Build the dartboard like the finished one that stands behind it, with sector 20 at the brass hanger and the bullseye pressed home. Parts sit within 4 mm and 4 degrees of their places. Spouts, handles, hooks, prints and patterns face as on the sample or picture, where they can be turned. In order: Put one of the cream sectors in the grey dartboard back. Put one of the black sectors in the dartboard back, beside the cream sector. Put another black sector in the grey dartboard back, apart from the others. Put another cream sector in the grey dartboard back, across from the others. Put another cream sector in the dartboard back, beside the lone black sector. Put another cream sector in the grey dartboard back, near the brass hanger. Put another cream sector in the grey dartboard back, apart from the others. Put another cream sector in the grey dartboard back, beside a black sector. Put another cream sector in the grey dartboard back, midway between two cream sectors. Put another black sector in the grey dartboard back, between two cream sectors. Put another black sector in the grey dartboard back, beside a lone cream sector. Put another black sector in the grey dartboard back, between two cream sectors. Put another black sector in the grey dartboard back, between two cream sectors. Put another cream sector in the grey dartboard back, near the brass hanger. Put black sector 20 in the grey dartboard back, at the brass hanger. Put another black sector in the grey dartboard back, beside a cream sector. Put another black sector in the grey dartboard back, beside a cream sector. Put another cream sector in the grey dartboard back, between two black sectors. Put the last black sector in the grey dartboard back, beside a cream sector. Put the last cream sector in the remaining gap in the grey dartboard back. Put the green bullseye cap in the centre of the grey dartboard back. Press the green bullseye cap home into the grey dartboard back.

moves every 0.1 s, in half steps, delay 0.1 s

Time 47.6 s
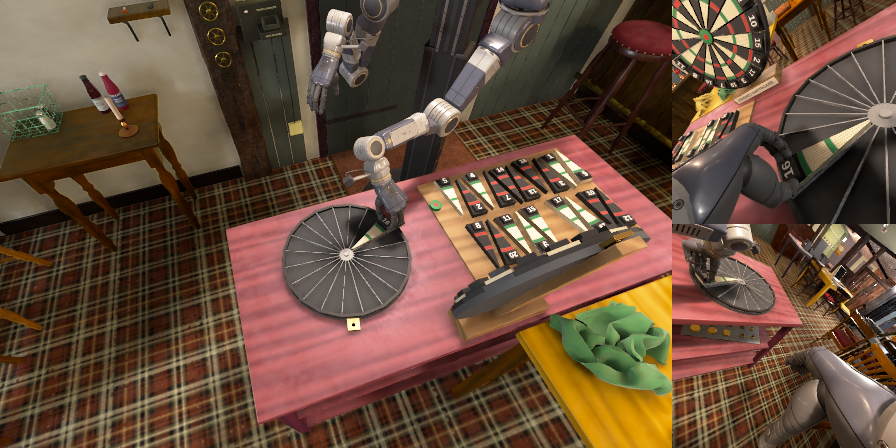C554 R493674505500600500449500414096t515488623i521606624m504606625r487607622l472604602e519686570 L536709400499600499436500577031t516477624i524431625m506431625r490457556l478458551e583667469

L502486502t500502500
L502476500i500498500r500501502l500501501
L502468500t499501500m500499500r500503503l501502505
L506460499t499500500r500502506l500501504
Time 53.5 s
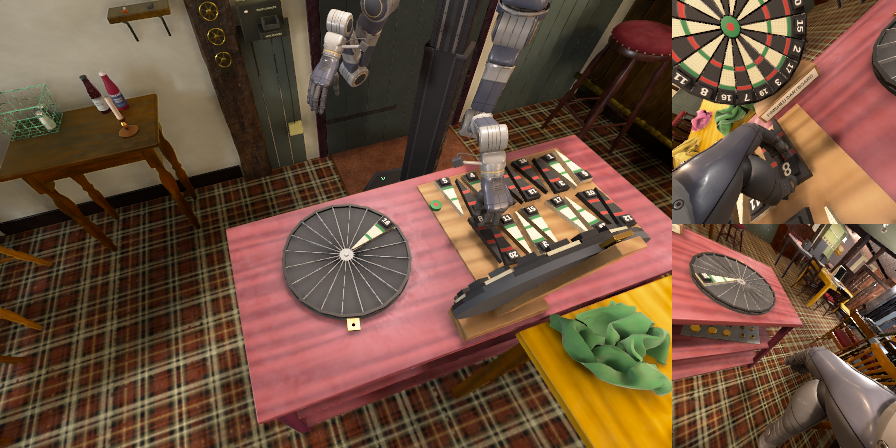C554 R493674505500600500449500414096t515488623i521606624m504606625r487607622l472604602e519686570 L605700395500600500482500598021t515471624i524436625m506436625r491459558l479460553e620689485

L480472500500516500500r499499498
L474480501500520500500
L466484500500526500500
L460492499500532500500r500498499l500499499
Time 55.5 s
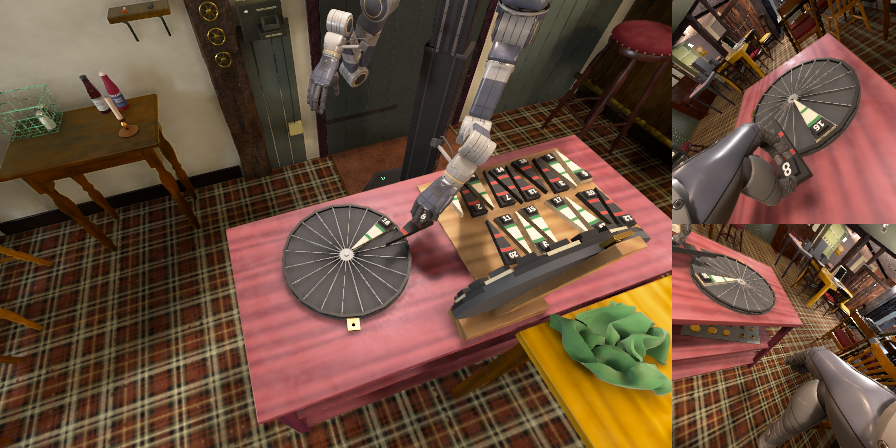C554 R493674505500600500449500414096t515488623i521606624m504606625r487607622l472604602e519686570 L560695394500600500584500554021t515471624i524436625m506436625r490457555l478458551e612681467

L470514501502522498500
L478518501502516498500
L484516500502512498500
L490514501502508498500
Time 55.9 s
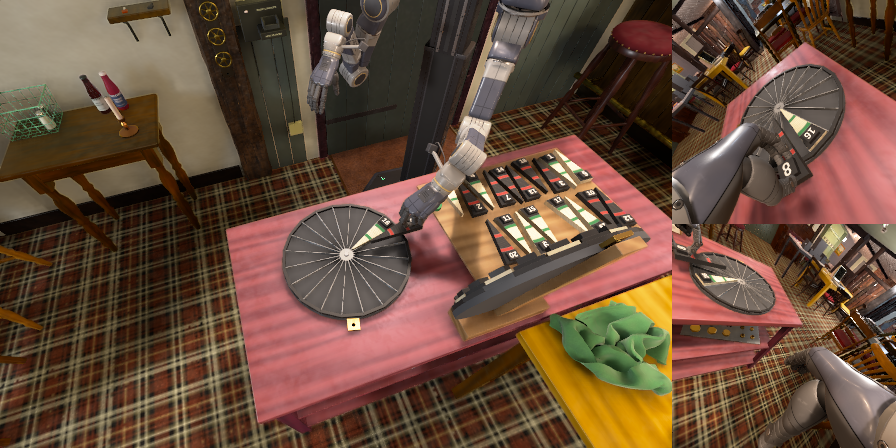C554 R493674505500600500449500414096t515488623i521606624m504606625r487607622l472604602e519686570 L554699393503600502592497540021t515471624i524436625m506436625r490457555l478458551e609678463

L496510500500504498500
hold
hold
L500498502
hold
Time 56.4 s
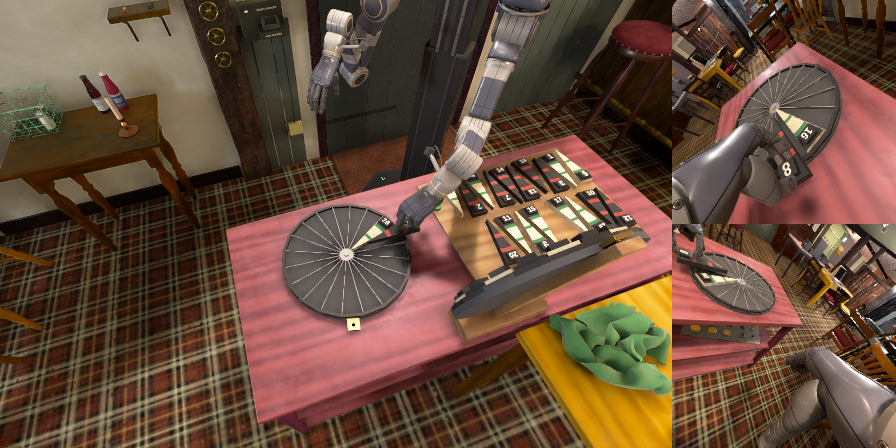C554 R493674505500600500449500414096t515488623i521606624m504606625r487607622l472604602e519686570 L552701393504600502593495537021t515471624i524436625m506436625r490457555l478458551e609678462

hold
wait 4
L500506502500502500500
L500514500
L498518500
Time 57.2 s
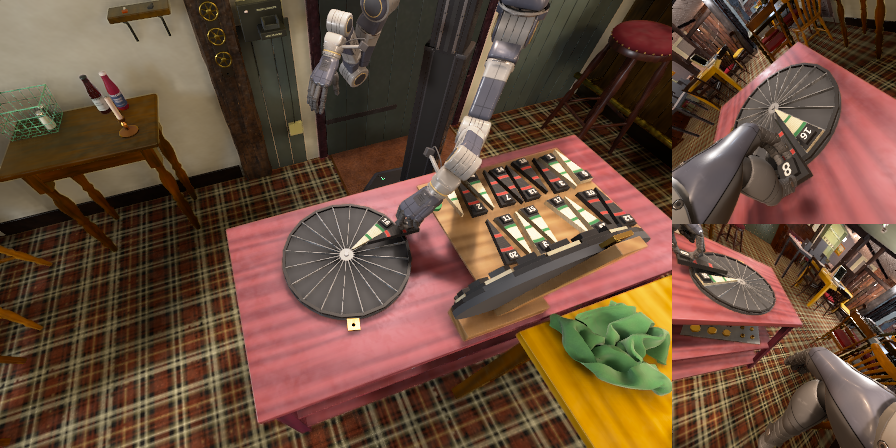C554 R493674505500600500449500414096t515488623i521606624m504606625r487607622l472604602e519686570 L552703393505600502593495536021t515471624i524436625m506436625r490457555l478458551e609678462

L496518500
L490516497
L483512494
L477506491
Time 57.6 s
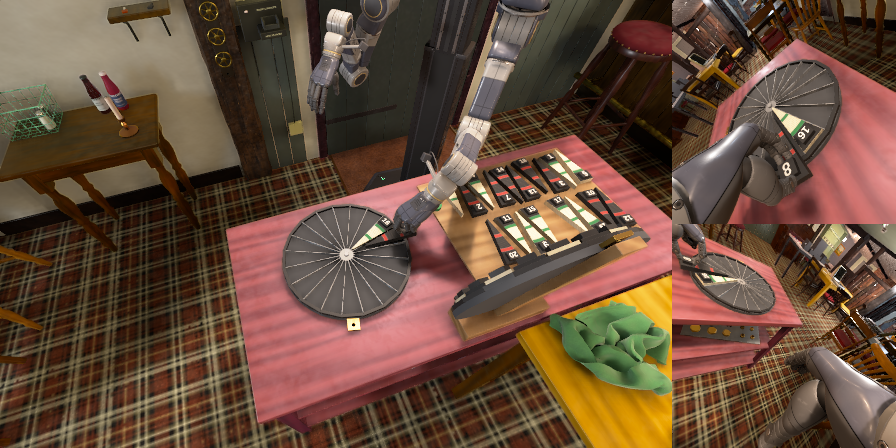C554 R493674505500600500449500414096t515488623i521606624m504606625r487607622l472604602e519686570 L550706392505600502593495536021t515471624i524436625m506436625r490457555l478458551e608678462

L473502489
L473500491
L475498491
L481498494
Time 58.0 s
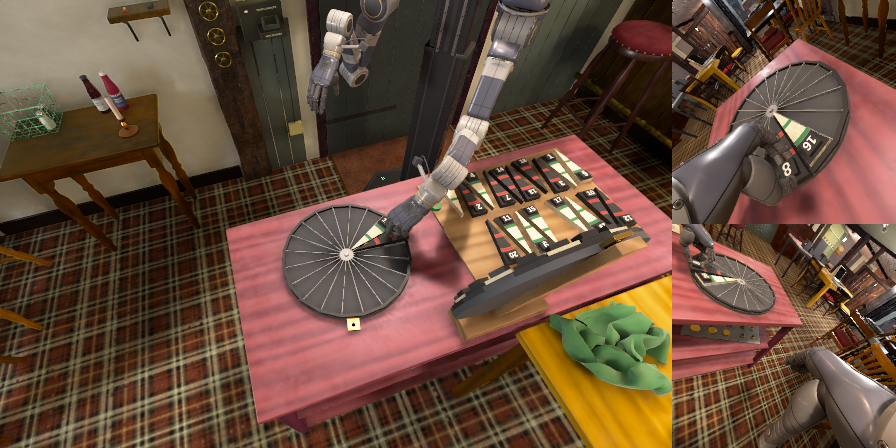C554 R493674505500600500449500414096t515488623i521606624m504606625r487607622l472604602e519686570 L543707390505600502593495536021t515471624i524436625m506436625r490457555l478458551e605675459

L487498495498500502500
L496502498498500504500
L502504500497500506500
L504508502497500506500
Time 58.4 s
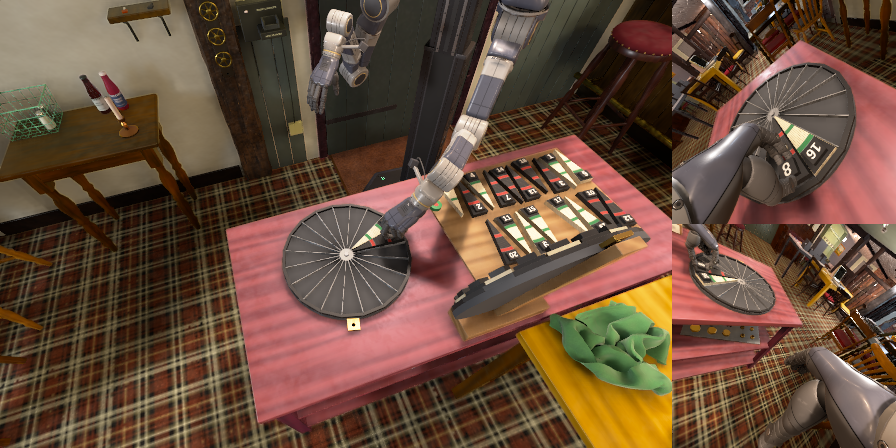C554 R493674505500600500449500414096t515488623i521606624m504606625r487607622l472604602e519686570 L541708389502600501593498536021t515471624i524436625m506436625r490457555l478458551e605675459

L504508504499500506500
L504506504498500504500
L504504502498500504500
hold
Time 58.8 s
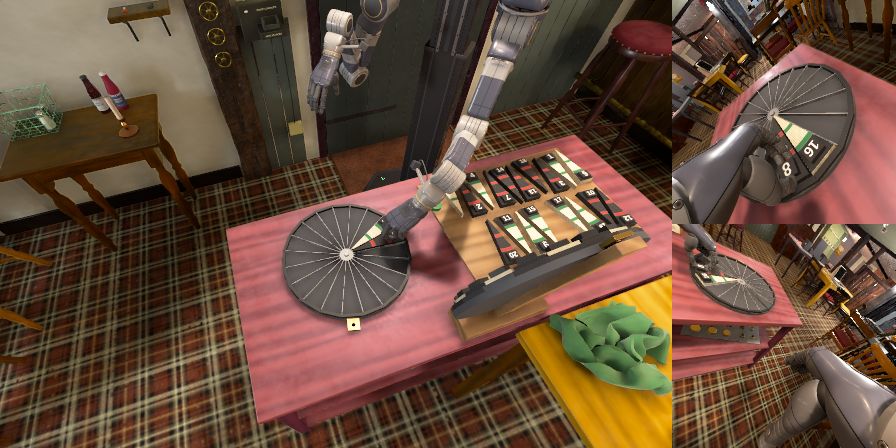C554 R493674505500600500449500414096t515488623i521606624m504606625r487607622l472604602e519686570 L542709389498600499593502536021t515471624i524436625m506436625r490457555l478458551e606676461

hold
Lt501484495i499509497m500508496
L502498502t500494499i499503499m500503499
Lt500501500i500499500m500499500
L502496502t500502500i500498500m500498500
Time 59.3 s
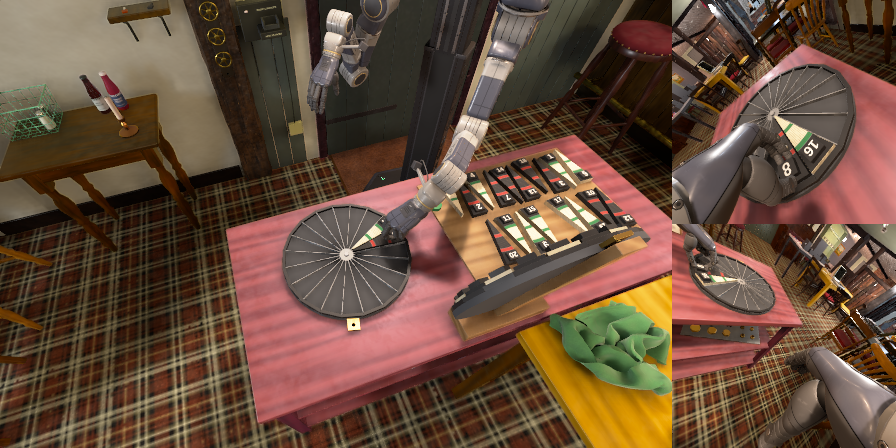C554 R493674505500600500449500414096t515488623i521606624m504606625r487607622l472604602e519686570 L542709389498600500593502536021t515472624i524436625m506435625r490457555l478458551e606676461

L502490502t500503500i500497500m500497500
L500484502t500504500i500496500m500496500
L500476500t500505500i500494500m500494500r500502504l500501503
L502470502
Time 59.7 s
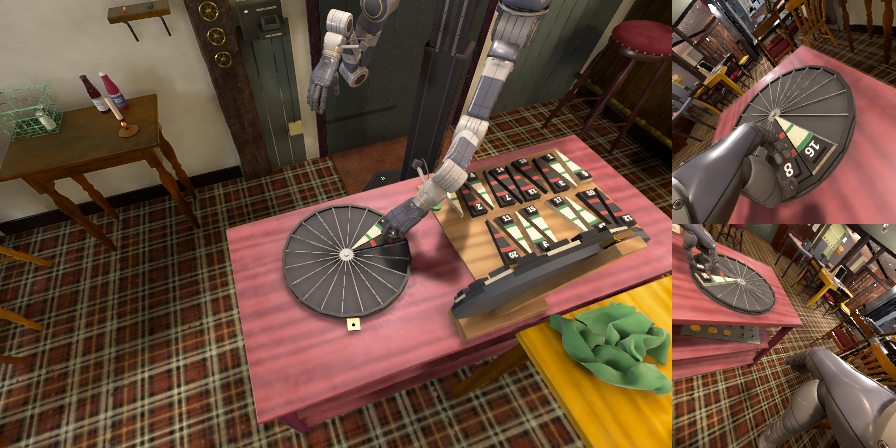C554 R493674505500600500449500414096t515488623i521606624m504606625r487607622l472604602e519686570 L542707389498600500593502536030t515476624i524431625m506431625r490457556l478459551e606676460

L510462503500498498500r500502507l501502506
L518458502500496498500r500500504l501501503
L534462502502492498500r500500503l500500502
L553468504502488498500r500500502l500500502
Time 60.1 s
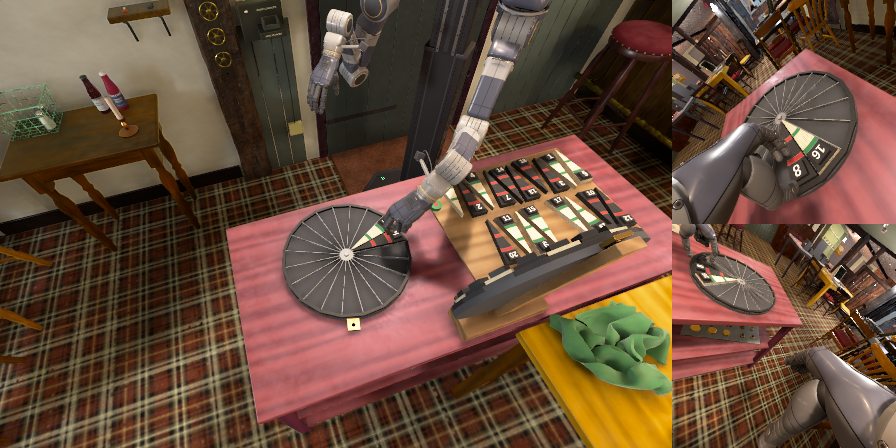C554 R493674505500600500449500414096t515488623i521606624m504606625r487607622l472604602e519686570 L545699390499600499592501538037t515479624i524427625m506427625r490459562l479461556e606675459

L573478506500484500500
L591488505500480500500r500500502
L610494507502476500500r500500502l500500502
L622498508502474500500
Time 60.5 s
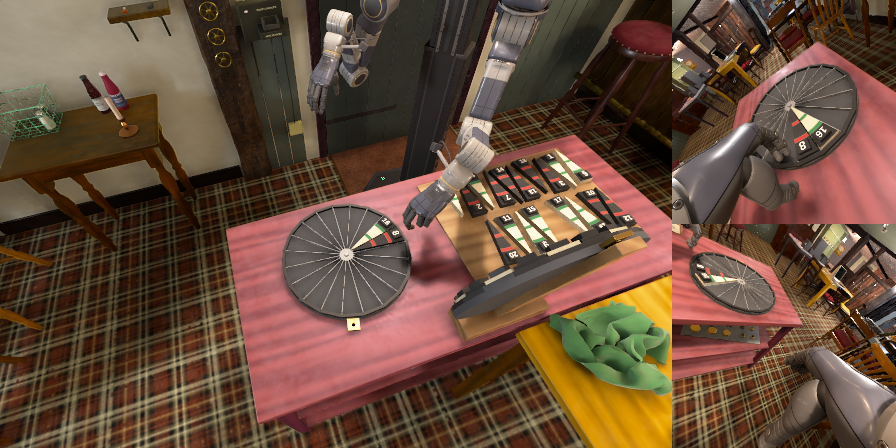C554 R493674505500600500449500414096t515488623i521606624m504606625r487607622l472604602e519686570 L562695390499600500586501551037t515479624i524427625m506427625r490459564l478461558e613681465

L626500510500472500500r500501501
L626500510500472498500r500501501l501500501
L628500507502472498500
L628500507502472500500
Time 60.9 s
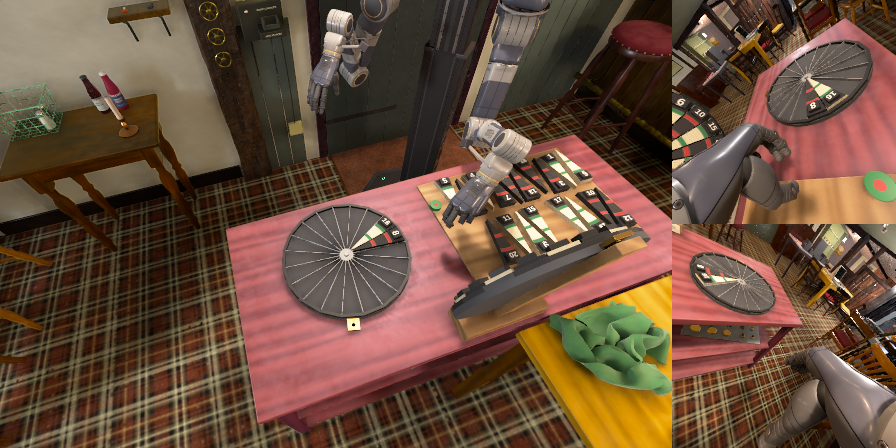C554 R493674505500600500449500414096t515488623i521606624m504606625r487607622l472604602e519686570 L590695392500600500573501568037t515479624i524427625m506427625r490460566l479461560e620685472

L626500510500472500500
L626500510500472498500
L626500510500472498500
L626500508500472500500
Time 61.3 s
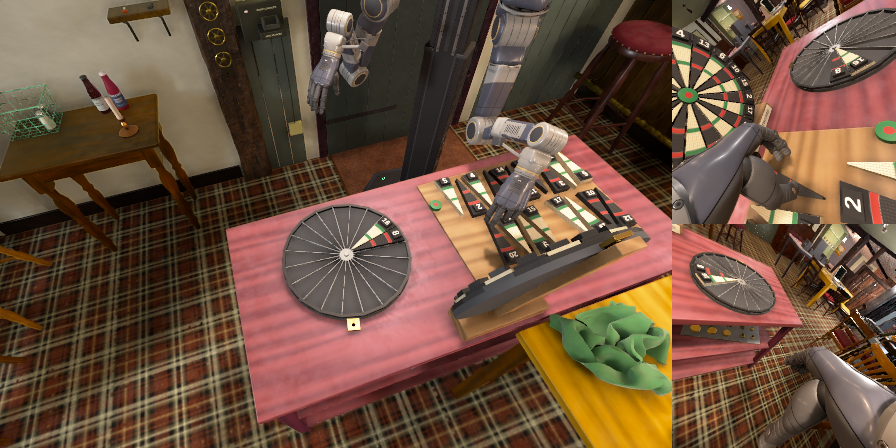C554 R493674505500600500449500414096t515488623i521606624m504606625r487607622l472604602e519686570 L619695393500600500556501583037t515479624i524427625m506427625r490460566l479461560e625686475

L626500508502472500500
L626500508502472500500
L626500510500472498500
L626498510500470498500
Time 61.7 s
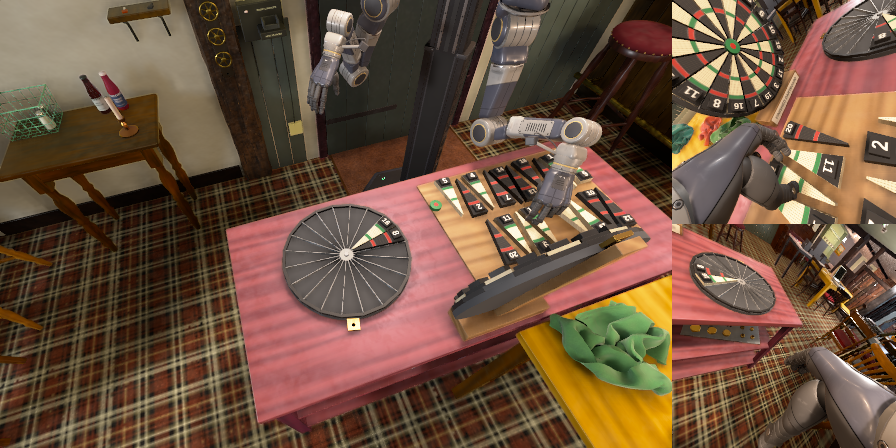C554 R493674505500600500449500414096t515488623i521606624m504606625r487607622l472604602e519686570 L647695394499600500537500593037t515479624i524427625m506427625r490460566l479461560e629685472

L626498510500470500500
L626498510500472500500
L626500508500472498500
L624500508500472498500
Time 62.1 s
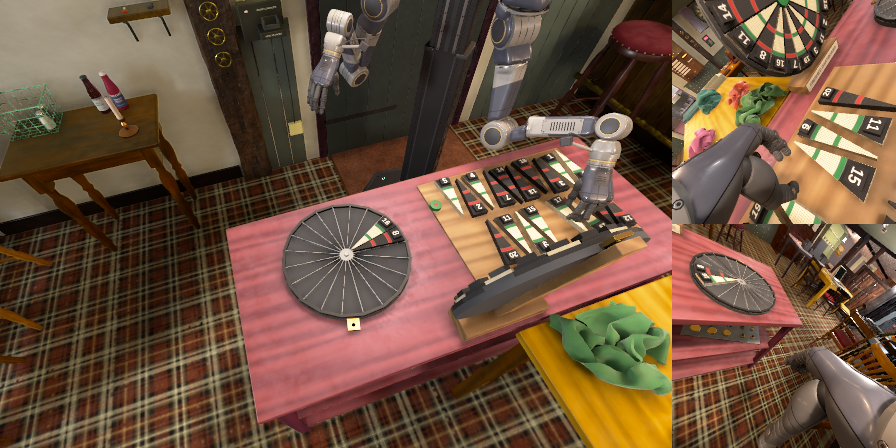C554 R493674505500600500449500414096t515488623i521606624m504606625r487607622l472604602e519686570 L676695396499600500515500599037t515479624i524427625m506427625r490460566l479461560e637682465

L624502510500472498500
L622504510500472498500
L612514509500474498500
L597522507500478498500
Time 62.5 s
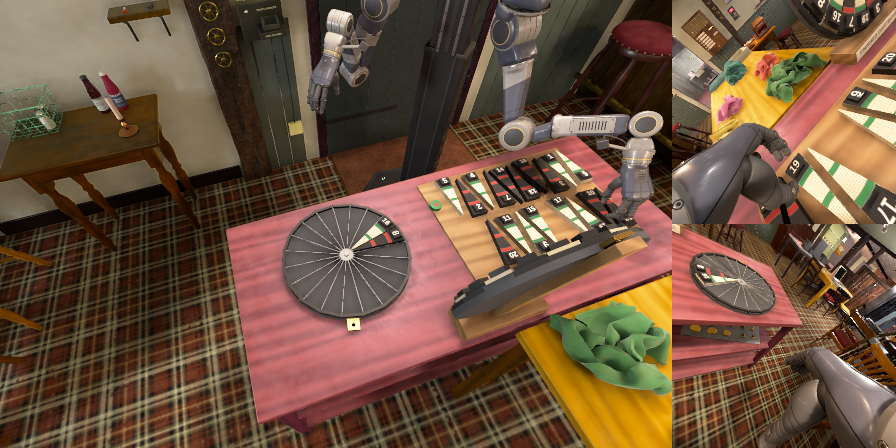C554 R493674505500600500449500414096t515488623i521606624m504606625r487607622l472604602e519686570 L700696397499600500496500600037t515479624i524427625m506427625r490460566l479461560e645677460

L575526505500482498500
L555526506498486498500
L535524504498492498500
L521518504500496498500
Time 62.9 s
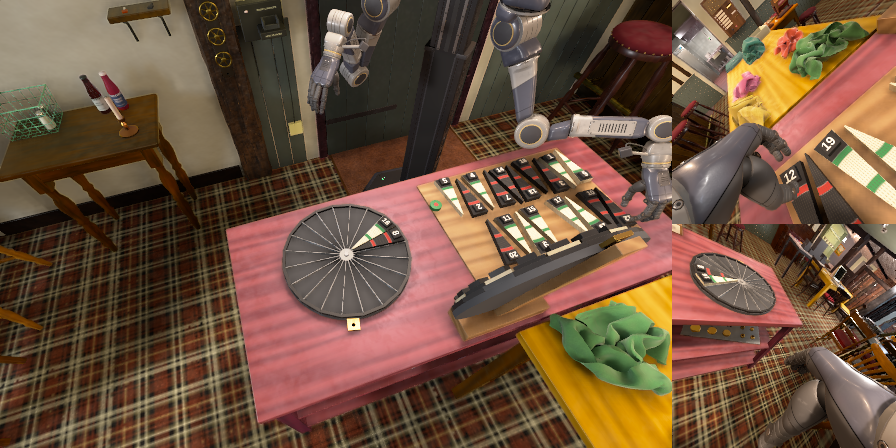C554 R493674505500600500449500414096t515488623i521606624m504606625r487607622l472604602e518685570 L718702398499600500482500598037t515479624i524427625m506427625r490460566l479461560e652673458

L508510503500496500500
L504502502
hold
hold
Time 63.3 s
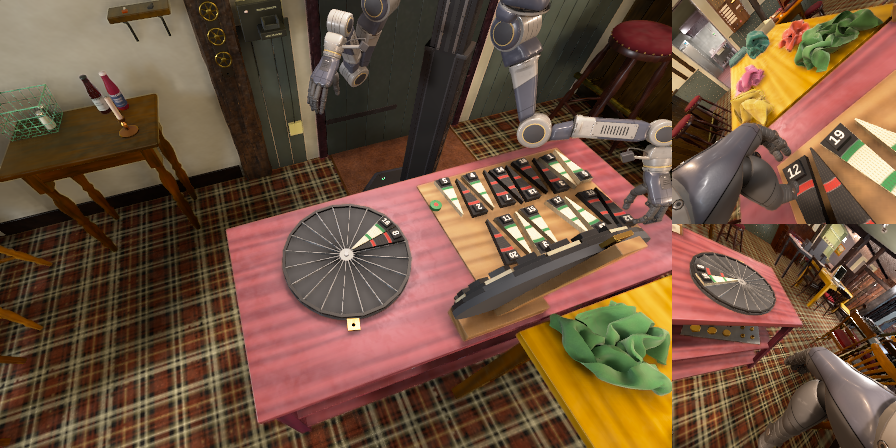C554 R493674505500600500449500414096t515488623i521606624m504606625r487607622l472604602e518685570 L721705398499600500479500598037t515479624i524427625m506427625r490460566l479461560e654673458

hold
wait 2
L496498502
L494498503
hold
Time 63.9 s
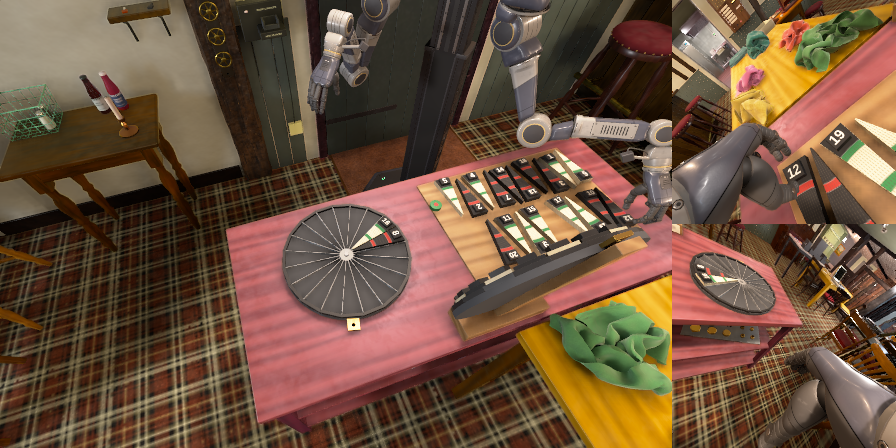C554 R493674505500600500449500414096t515488623i521606624m504606625r487607622l472604602e518685570 L721705398499600500479500598037t515479624i524427625m506427625r490460566l479461560e653673458

hold
hold
L500504502
L500512502
L498516502
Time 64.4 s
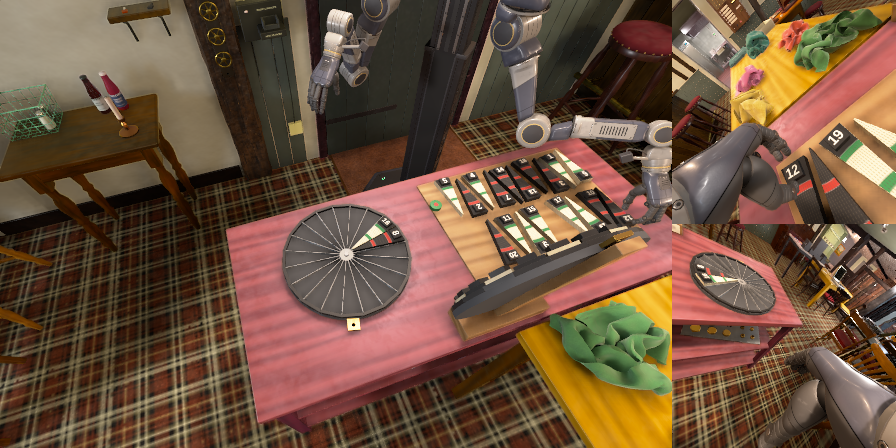C554 R493674505500600500449500414096t515488623i521606624m504606625r487607622l472604602e518685570 L720706398499600500479500598037t515479624i524427625m506427625r490460566l479461560e653673458

L498518502
L500516502500500498500
L500510502
L498506502
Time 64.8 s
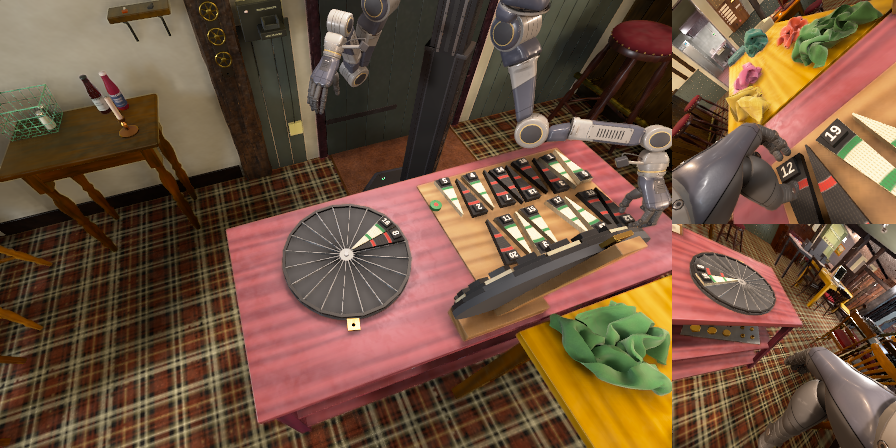C554 R493674505500600500449500414096t515488623i521606624m504606625r487607622l472604602e518685570 L721710398500600500479500598037t515479624i524427625m506427625r490460566l479461560e652674459

hold
hold
L500498502
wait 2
Lt500495500i500505500m500505500
hold
Li500505500m500505500
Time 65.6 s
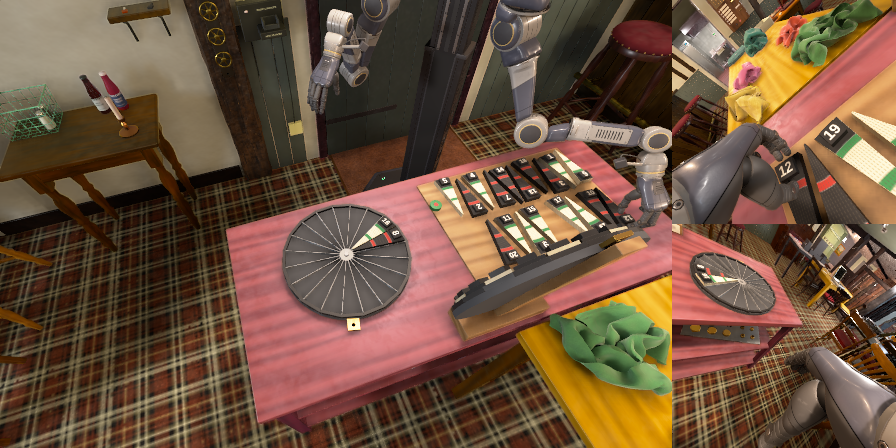C554 R493674505500600500449500414096t515488623i521606624m504606625r487607622l472604602e518685570 L720710398500600500479500598033t515477624i524430625m506430625r490460566l479461560e652675459

Lt500496500i500505500m500505500
Lt500496500i500505500m500505500
Lt500496500i500505500m500505500
Lt500497499i500502499m500502499
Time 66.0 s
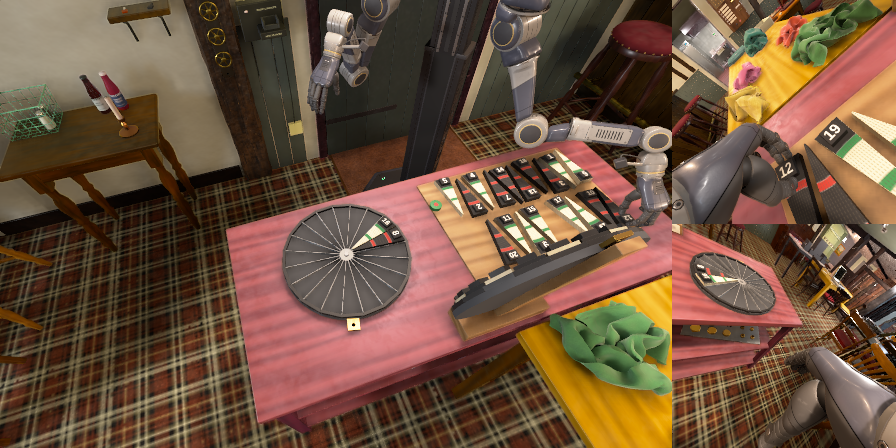C554 R493674505500600500449500414096t515488623i521606624m504606625r487607622l472604602e518685570 L720710398500600500479500598024t515474625i524435626m506435626r490460566l479461560e652674459

Lt501488496i499505498m500505497r500500498l500500498
Lt502479493i498509497m500508496r500500497
Lt502477493i498510497m500510496l501500497
L500494502i498511497r500500497
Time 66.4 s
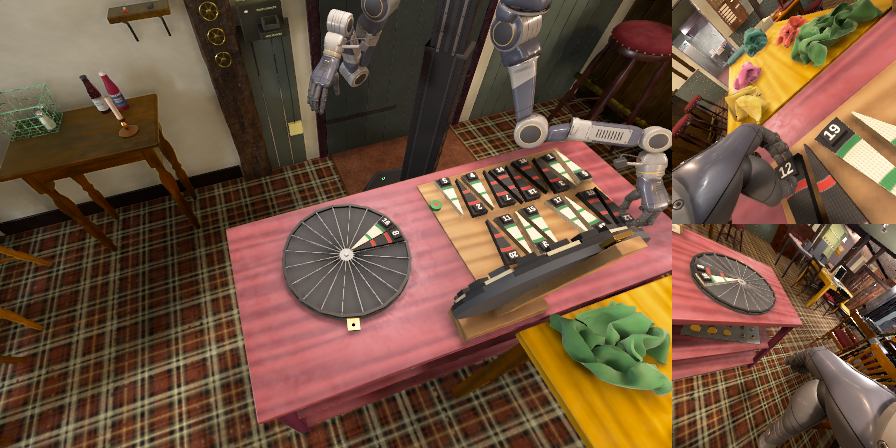C554 R493674505500600500449500414096t515488623i521606624m504606625r487607622l472604602e518685570 L720710398500600500479500598021t515472624i524436625m506436625r490460565l479461558e652675459

L500490502m499510496r500500497l501500497
L500480502r500500497
L498472502r500500497l500500498
L498464502r500500497l500500498e502490486
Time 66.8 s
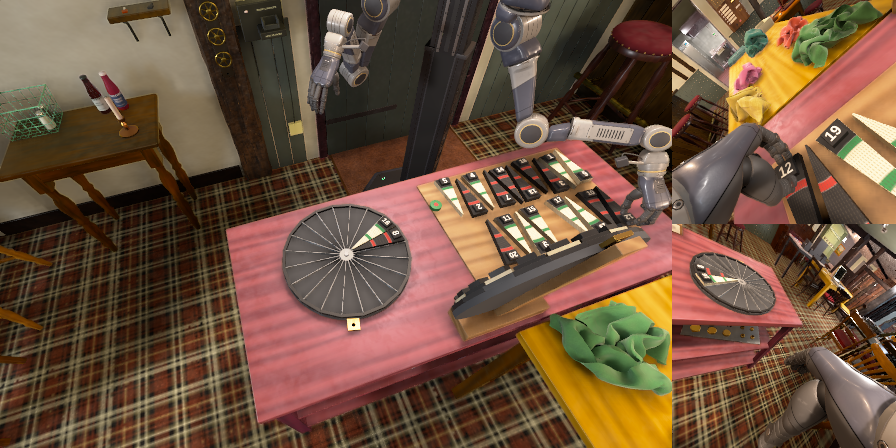C554 R493674505500600500449500414096t515488623i521606624m504606625r487607622l472604602e518685570 L721707398500600500479500598021t515471624i523435625m506436625r491460561l479461555e652674458

L498456502
L500454502r500499498l500499498
L500460502
L500468504
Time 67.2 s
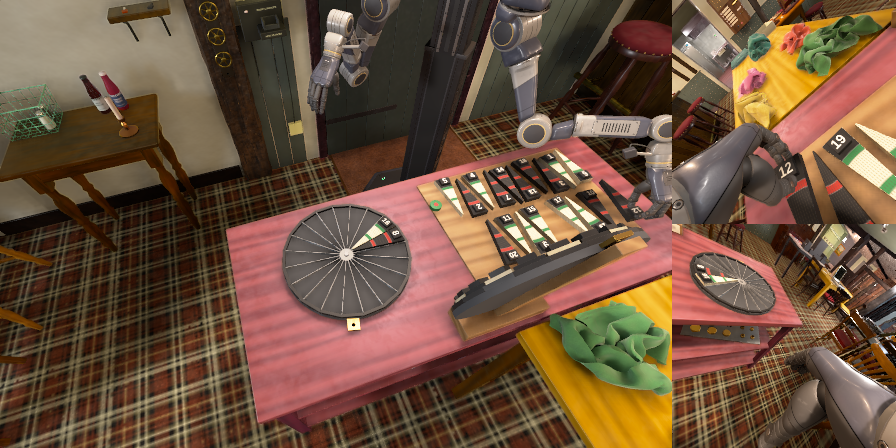C554 R493674505500600500449500414096t515488623i521606624m504606625r487607622l472604602e518685570 L720700398500600500479500598021t515471624i523435625m506436625r491460558l479460553e653672456

L500478502r499499499l500499499
L500486502
hold
Lr500499499l500499499
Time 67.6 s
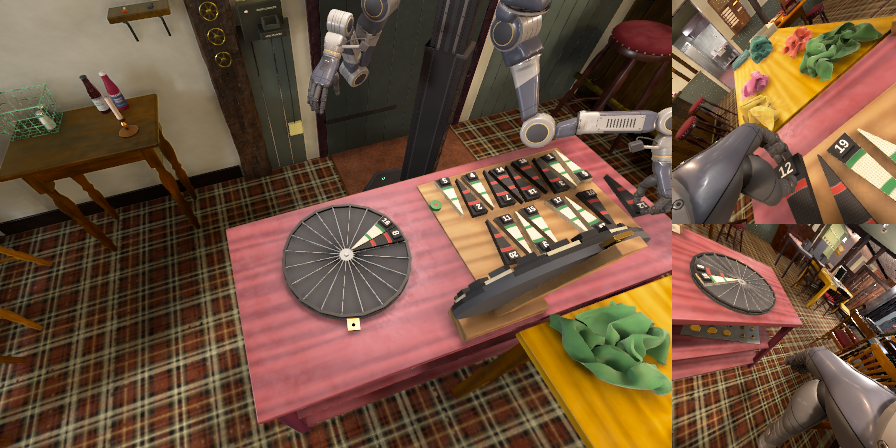C554 R493674505500600500449500414096t515488623i521606624m504606625r487607622l472604602e518685570 L720695398500600500479500598021t515471624i523435625m506436625r490459557l479459552e654671455

hold
hold
B502498499
B508492499
B517484500
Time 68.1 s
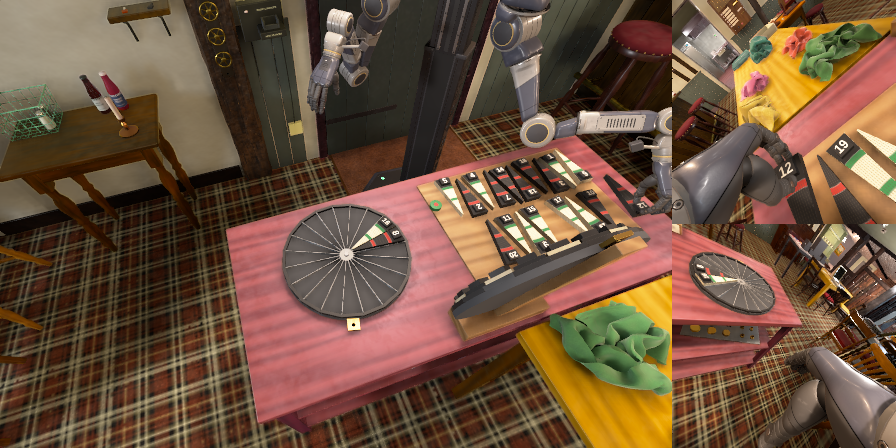C554 R493674505500600500449500414096t515488623i521606624m504606625r487607622l472604602e518685570 L720695398500600500479500598021t515471624i523435625m506436625r490458556l478458551e654671455

B526476501
B533469500
Lt501480493r500499499 B539463500
B542460500
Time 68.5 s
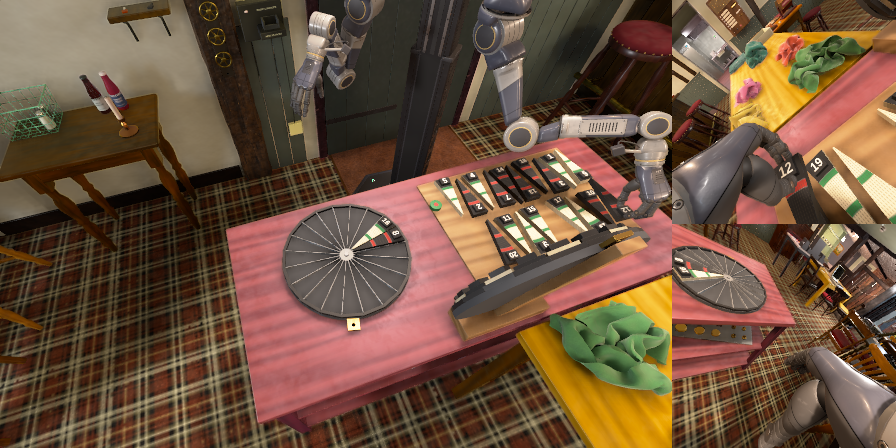C554 R473674499500600500449500414096t515488623i521606624m504606625r487607622l472604602e498686564 L700695392500600500479500598021t515471624i523435625m506436625r490458556l478458551e633671449

B544458500
B545457500
B544458500
B541462500
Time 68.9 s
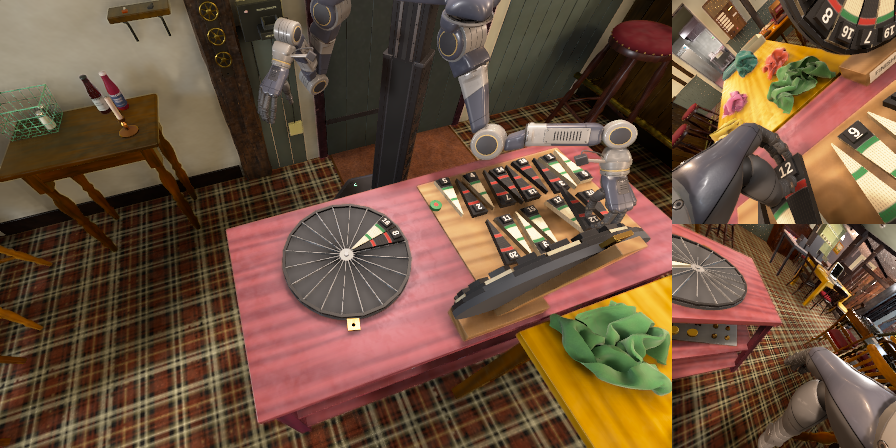C554 R446674492500600500449500414096t515488623i521606624m504606625r487607622l472604602e471685557 L673695385500600500479500598021t515471624i523436625m506435625r490457555l478458551e607671442

B536466500
B529472500
B522479500
B514487500
